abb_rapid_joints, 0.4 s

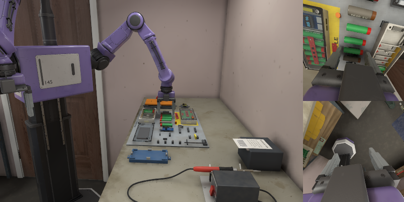R joints 169 -16 -13 122 40 -63 -8, 415 -280 229, 0 0 -100, 0 -100 0, 94. L joints 149 30 -29 113 -8 -30 -68, 370 485 44, 0 0 -100, -77 -64 0, 74. Torso joints 750. Base. Camera 1125 -410 439, -67 69 -27, 72 70 -1
T_ROB_R: MoveAbsJ [169.1,-16.3,-13.3,121.5,39.8,-62.5,-7.8], vmax, fine, tool0;
T_ROB_R: g_MoveTo 94.0;
T_ROB_L: MoveAbsJ [148.6,29.7,-29.0,113.3,-8.3,-29.9,-68.4], vmax, fine, tool0;
T_ROB_L: g_MoveTo 73.7;
Set_torso [750.4];
Set_base [0.0,0.0,0.0];

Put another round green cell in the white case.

T_ROB_L: MoveAbsJ [146.8,30.4,-28.3,112.8,-8.8,-28.6,-68.6], vmax, fine, tool0;
